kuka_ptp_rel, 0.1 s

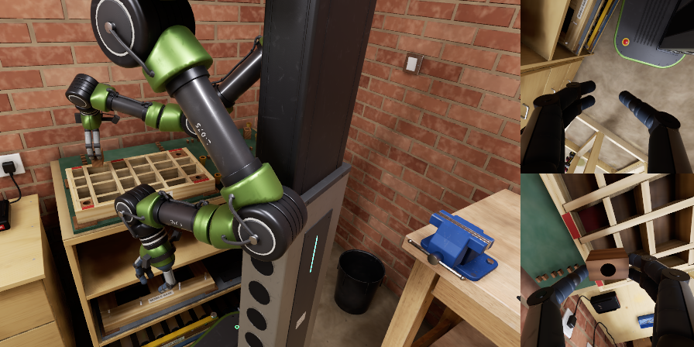R joints -36 35 70 -36 -87 -114, 621 89 988, 1 3 -100, -83 55 0, 51, tips 0 -33 145, 12 35 147, -12 35 147. L joints 9 -48 128 0 -108 0, 134 229 834, 20 3 -98, -97 -15 -21, 32, tips 0 25 145, 12 -24 146, -12 -24 146. Torso joints 703. Base. Camera -417 563 1513, 51 -70 -49, -78 -62 7

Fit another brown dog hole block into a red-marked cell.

R: PTP_REL {A1 -0.38, A2 2.36, A3 -5.14, A4 0.44, A5 3.36, A6 -0.11}
R: GRIP(35.9)
L: PTP_REL {A1 -0.05, A2 -0.05, A3 0.03, A4 0.02, A5 0.04, A6 0.05}
